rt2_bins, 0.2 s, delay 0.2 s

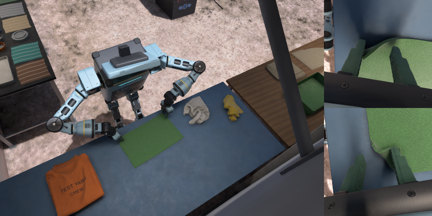R 329 -198 833, 3 39 -92, 98 16 10, 40. L 325 199 837, 3 -16 -99, 100 2 3, 40. Base. Camera 1070 -384 2323, -45 33 -83, 52 85 6

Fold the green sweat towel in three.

0 122 127 130 126 136 129 161 121 129 129 129 137 127 162 128 128 128
